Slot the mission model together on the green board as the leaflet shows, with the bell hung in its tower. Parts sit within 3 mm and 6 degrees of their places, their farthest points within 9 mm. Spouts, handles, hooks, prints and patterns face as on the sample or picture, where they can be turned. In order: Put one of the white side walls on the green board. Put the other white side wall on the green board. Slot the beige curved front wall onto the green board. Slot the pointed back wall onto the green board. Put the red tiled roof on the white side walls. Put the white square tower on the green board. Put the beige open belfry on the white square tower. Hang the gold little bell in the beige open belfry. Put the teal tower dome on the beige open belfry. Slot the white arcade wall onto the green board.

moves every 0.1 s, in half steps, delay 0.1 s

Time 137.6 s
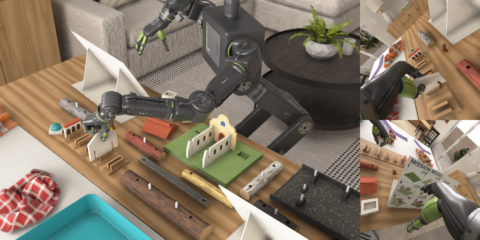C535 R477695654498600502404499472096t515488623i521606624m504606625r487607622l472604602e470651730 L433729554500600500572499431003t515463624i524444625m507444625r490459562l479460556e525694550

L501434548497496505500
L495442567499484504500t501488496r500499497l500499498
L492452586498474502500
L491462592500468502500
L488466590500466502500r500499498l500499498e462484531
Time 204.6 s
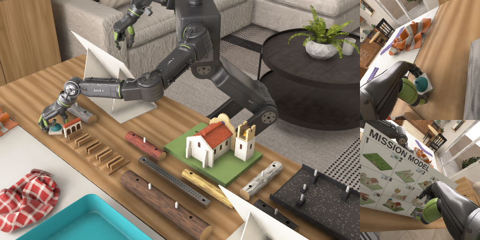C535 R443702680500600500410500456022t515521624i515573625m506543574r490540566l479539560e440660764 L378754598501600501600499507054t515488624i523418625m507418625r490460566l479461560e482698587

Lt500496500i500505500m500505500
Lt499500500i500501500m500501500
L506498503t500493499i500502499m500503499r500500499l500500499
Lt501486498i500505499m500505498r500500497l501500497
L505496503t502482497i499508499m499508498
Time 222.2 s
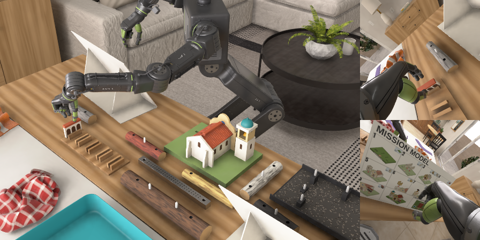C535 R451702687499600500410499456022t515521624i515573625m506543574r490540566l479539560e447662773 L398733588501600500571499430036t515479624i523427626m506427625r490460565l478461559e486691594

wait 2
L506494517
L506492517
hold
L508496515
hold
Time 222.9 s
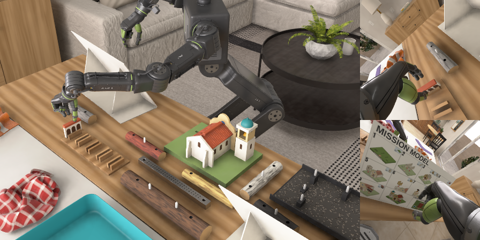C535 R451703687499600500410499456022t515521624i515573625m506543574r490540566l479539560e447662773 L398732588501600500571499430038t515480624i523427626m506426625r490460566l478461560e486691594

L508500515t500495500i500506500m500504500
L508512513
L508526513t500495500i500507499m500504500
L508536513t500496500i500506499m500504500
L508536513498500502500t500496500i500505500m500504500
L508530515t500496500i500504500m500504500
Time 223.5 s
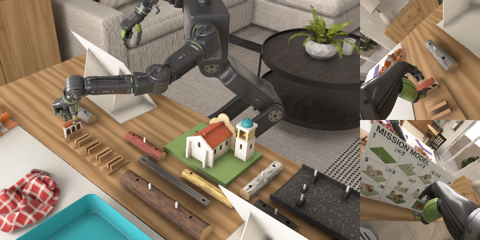C535 R451703687499600500410499456022t515521624i515573625m506543574r490540566l479539560e447662773 L398739588501600500571499430024t515473624i523436625m506432625r490460566l478461560e486694594

L510522515t500496500i500504500m500504500
L508510513t500496500i500505500m500504500
L508500513t500496500i500504500m500505500
Lt499496500i500505500m500505500
Lt499496500i500505500m500505500
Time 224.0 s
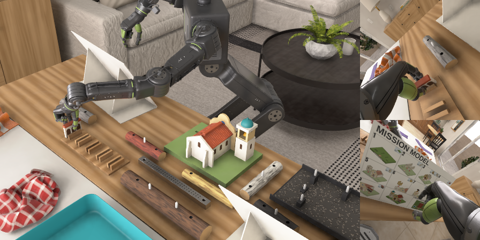C535 R451703687499600500410499456022t515521624i515573625m506543574r490540566l479539560e447662773 L398744588501600500572499431011t516467624i523443625m506439625r490460566l478461560e487696594

Lt500495500i500505500m500505500
Lt500500499i500501500m500505500
Lm500505500
Lm500503500
Lt501492499i499504499m500500499
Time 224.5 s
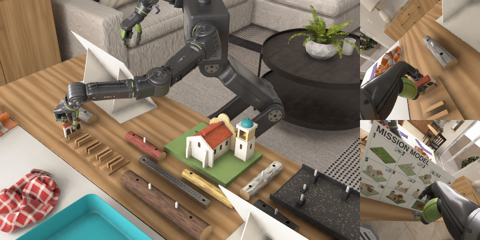C535 R451703687499600500410499456022t515521624i515573625m506543574r490540566l479539560e447662773 L398744588501600500572499431006t515467624i524445626m506446626r490460566l478461560e487696594

L508492515t501487497i499506498m500502498r500500498l501499498
L508478515t501484496i499508497m500504497r500500497
L508464513t501487496m500506497r500500497l501500497
L506452513i498508497r500500497l501500498e463470525
L506448515r500500497l500500498e463464523
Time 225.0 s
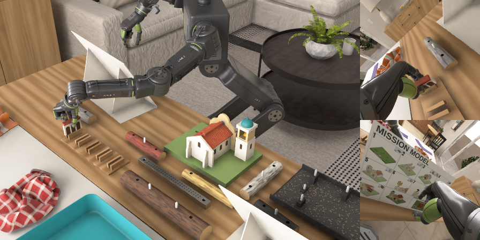C535 R451703687499600500410499456022t515521624i515573625m506543574r490540566l479539560e447662773 L398739588501600500572499431003t515464624i525446626m507445625r490460563l479460557e487693593

L508452515r500500497l500500498e463476525
L508466517e463488527
L507484519t502487496r500499497l500499498e463488527
Le463492527
L508494513r500499498l500499498
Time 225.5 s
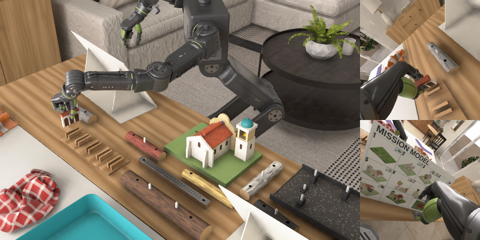C535 R451703687499600500410499456022t515521624i515573625m506543574r490540566l479539560e447662773 L398731588501600500572499431003t515464624i524446626m507445625r490460559l479460554e486689593

hold
L512494514500504500500r500499499l500499498
L522482513500508500500
L540474511500512502500
L567478505500520502500r499499499
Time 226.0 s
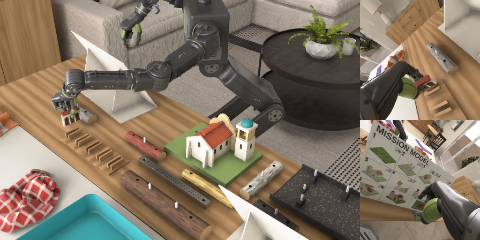C535 R450703687499600500410499456022t515521624i515573625m506543574r490540566l479539560e447662773 L400729588501600500570499429003t515464624i524446626m507445625r490458557l478458551e489689591

L594488505500530500500
L606498508500536500500
L608504507502538500500
L609506503502538500500
L609506501502538500500
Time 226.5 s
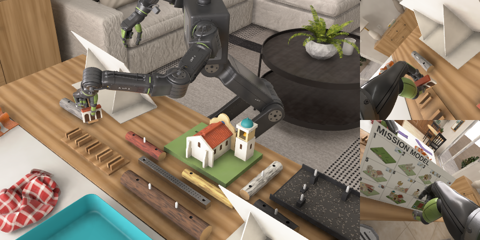C535 R451702687499600500410499456022t515521624i515573625m506543574r490540566l479539560e447662773 L425727588501600500547500412003t515464624i524446626m507445625r490458556l478458551e509691581

L609506499502536498500e544494486
L609506501502536498500
L609506501502538500500
L609506501504538499500
L609506499504536497500
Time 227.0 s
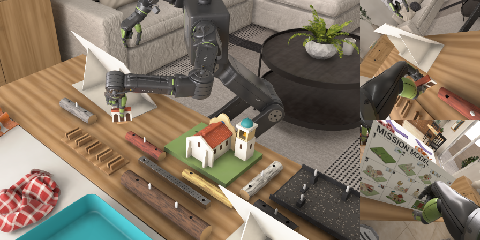C535 R451703687499600500410499456022t515521624i515573625m506543574r490540566l479539560e447662774 L454729587501600501514501401003t515464624i524446626m507445625r490458556l478458551e530687576

L609506499502536498500
L609506501502538500500
L609506501502538500500
L609508501502536500500
L609508499502536500500
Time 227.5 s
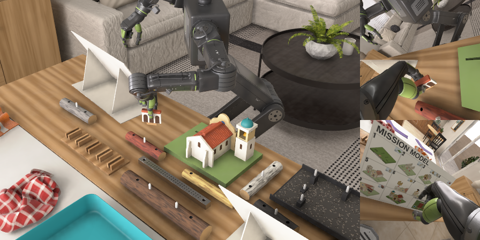C535 R451702687499600500410499456022t515521624i515573625m506543574r490540566l479539560e447662774 L482730587502600502479502402003t515464624i524446626m507445625r490458556l478458551e550677578

L609506499502538500500t503487496e542486510
L609506501502538498500e540486513
L603506500502536500500
L597508501502532500500
L585514500502528498500
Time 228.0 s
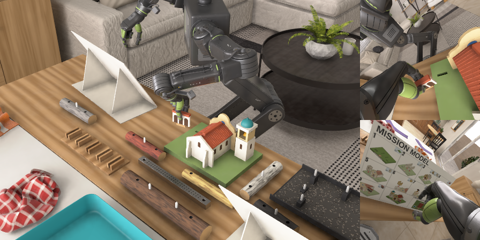C535 R451702687499600500410499456022t515521624i515573625m506543574r490540566l479539560e447662774 L510732586503600503448504415003t515464624i524446626m507445625r490458556l478458551e567669584

L567520501500522498500
L543524502500514500500
L524524501500508500500
L510516503
hold
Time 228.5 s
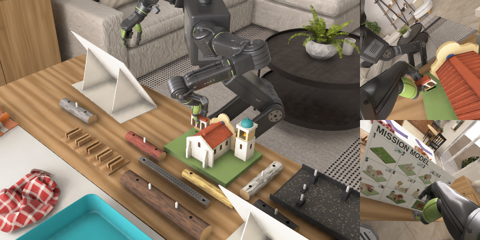C535 R451703687499600500410499456022t515521624i515573625m506543574r490540566l479539560e447662774 L523737586504600504436505423003t515464624i524446626m507445625r490458556l478458551e572666588

hold
hold
L503504504498502500500
L503510504498504500500
L501514504498504500500
L501516504
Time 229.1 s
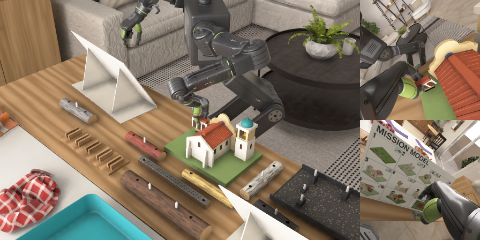C535 R451703687499600500410499456022t515521624i515573625m506543574r490540566l479539560e447662774 L523739586504600503435505424003t515464624i524446626m507445625r490458556l478458551e571666587

L503516504
L504514501
hold
hold
hold
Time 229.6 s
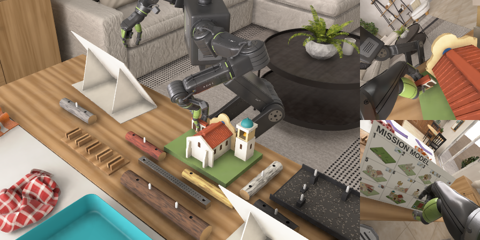C535 R451702687499600500410499456022t515521624i515573625m506543574r490540566l479539560e447662774 L523741586504600502434504425003t516464624i524446626m507445625r490458556l478458551e571666587

L501510504498500500500t503482493i497511495m499509495
L501518504t504479492i497513495m499510495r500499500
L500520502498500498500t504478492
L500520502498500498500i496513495
hold
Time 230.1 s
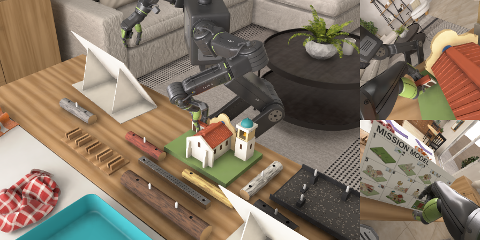C535 R451702687499600500410499456022t515521624i515573625m506543574r490540566l479539560e447662773 L523744586505600501434504425002t516464624i525447626m507446624r490457556l478458551e570667586

hold
hold
L500508502t502489497i499507498m499505498
L500504502t501500500i501500500m500501500
L500500502t500502500i500498500m500498500
L500496502t500504500i500496500m500496500
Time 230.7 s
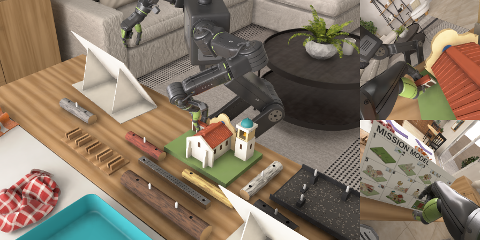C535 R451703687499600500410499456022t515521624i515573625m506543574r490540566l479539560e447662773 L523744586505600501434504425006t516466625i524445626m507444625r490457556l478458551e570667586

L503482504t500510500i500487500m500489500r500501502l500501501
L503466504t500513500i500482499m500485500r500500504l501503503
L503454504t499508500i500488499m500489500r500501504l500501504
L501450506l500501503
L486446518r500503504l500499504e474490489
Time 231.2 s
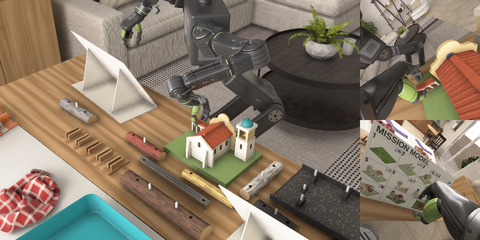C535 R451702687499600500410499456022t515521624i515573625m506543574r490540566l479539560e447662774 L523734587505600500434503425033t515477625i524429625m507429625r490458561l478460555e572665588

L468442531500500502500r500502504e462482485
L453446543499500504500r500501504e451486481
L448454550499500506500i500501500l501500501e446500475
L452462547501500506500r500500502e448514473
L461470540l500501501e450528471
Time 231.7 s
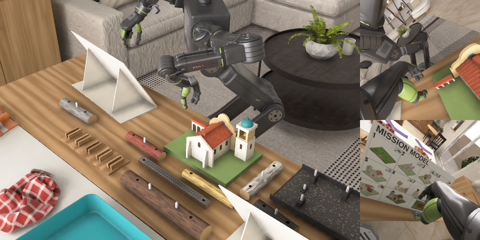C535 R450702687499600500410499456022t515521624i515573625m506543574r490540566l479539560e447662773 L511721597501600500434501425033t515477625i524429625m507429625r490460566l479460558e566660586

L472478530l500501501
L483484521501500504500
L494492513
hold
hold
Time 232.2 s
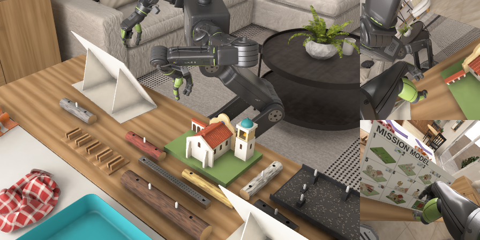C535 R451703687499600500410499456022t515521624i515573625m506543574r490540566l479539560e447662773 L506717601500600500434500425033t515477625i524430625m507429625r490460566l478461559e562663584

hold
hold
hold
L502502502
hold
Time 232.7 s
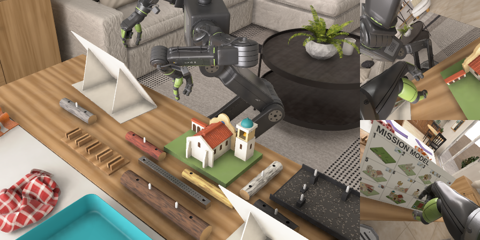C535 R451703687499600500410499456022t515521624i515573625m506543574r490540566l479539560e447662773 L506717601500600500434500425033t515477625i524430625m507429625r490460566l478461559e562663584

hold
L503502504
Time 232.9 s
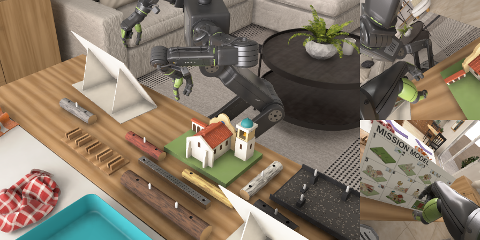C535 R451703687499600500410499456022t515521624i515573625m506543574r490540566l479539560e447662773 L506717601500600500434500425033t515477625i524430625m507429625r490460566l478461559e562663584

hold
hold
hold
hold
hold
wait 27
done
